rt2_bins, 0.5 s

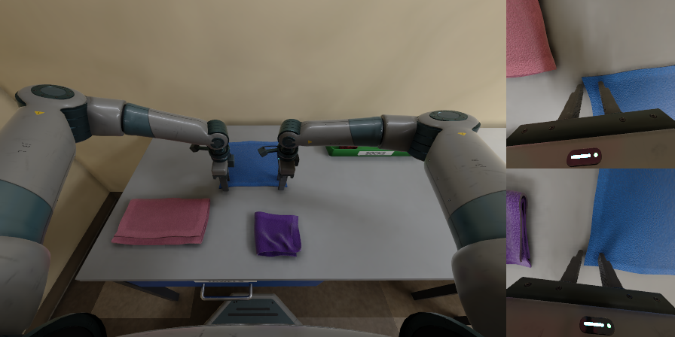R 585 -114 815, 3 0 -100, 100 0 3, 38. L 581 110 815, 3 0 -100, 100 0 3, 38. Base. Head 0 49. Camera 133 0 1423, 66 0 -75, 0 -100 0

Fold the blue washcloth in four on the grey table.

0 132 128 128 128 126 128 211 133 128 128 128 126 128 212 128 128 128 128 128
